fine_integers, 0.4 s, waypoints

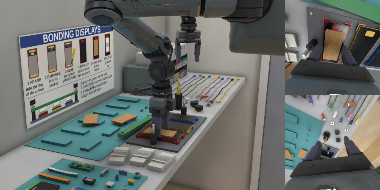R 352 -320 199, 0 0 -100, -81 -59 1, 74. L 304 95 27, 1 -1 -100, 2 -100 1, 60. Base. Camera -133 1186 476, 40 -87 -27, -91 -42 0
35162,-32007,19887,27987,-14144,-18,7354,30414,9481,2679,31271,342,188,6019,0,0,0

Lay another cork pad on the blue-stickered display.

35166,-32006,19893,27979,-14132,-42,7354,31093,9144,4345,31255,1028,190,6020,10,-15,5
